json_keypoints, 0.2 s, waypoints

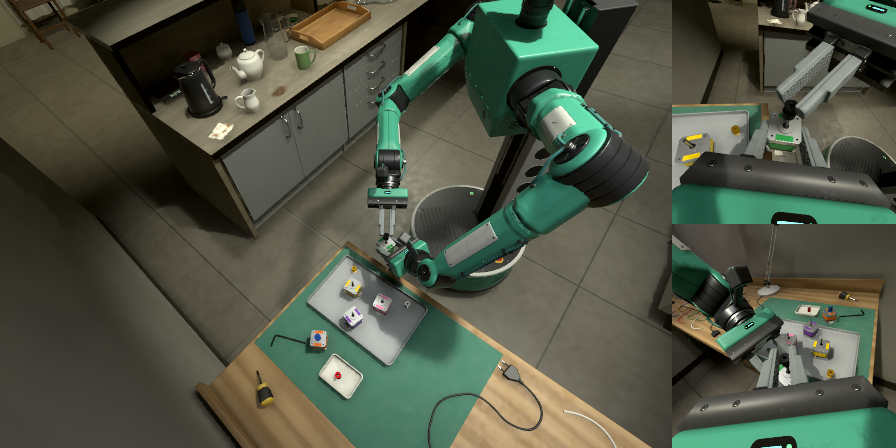R 510 438 969, 16 91 -38, 99 -17 0, 15. L 509 448 907, 44 -73 -52, -86 -51 -1, 42. Camera 608 938 1735, 4 -58 -81, -99 6 -10
{"right": {"points": [491.1, 329.2, 1014.3, 492.7, 441.4, 968.6, 527.0, 435.5, 968.5]}, "left": {"points": [455.5, 535.4, 968.9, 482.2, 431.7, 906.4, 535.4, 463.6, 907.0]}}

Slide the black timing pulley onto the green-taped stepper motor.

{"right": {"points": [490.9, 328.2, 1010.2, 500.1, 439.7, 965.5, 519.8, 436.2, 965.5]}, "left": {"points": [454.5, 536.7, 967.4, 486.1, 434.8, 906.6, 530.8, 461.6, 907.4]}}
